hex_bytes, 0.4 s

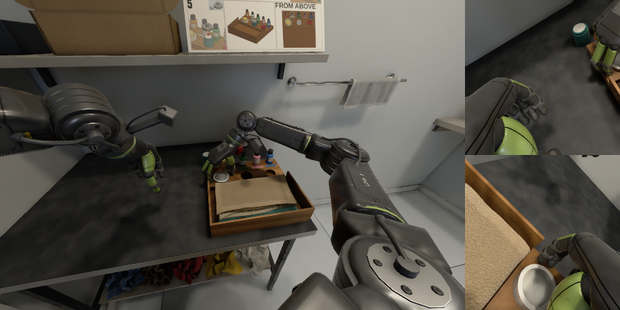R -44 402 429, -1 100 0, -93 -1 -36, 69, tips 15 4 124, 24 87 126, 6 90 125, -10 40 62, -21 39 56. L -191 284 285, 14 99 -10, 31 -14 -94, 46, tips 15 -16 124, 21 -77 125, 4 -78 125, -13 -78 122, -28 -80 109. Base. Head -33 35. Camera 444, 0 58 81, 100 0 0

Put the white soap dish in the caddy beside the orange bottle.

80080A6C180080080079B7FF8DA8007F479980080078D7FF7F480F7FD80580B7EA80080080080080080084C800800800800800800800800800800800800800800800800800800800800
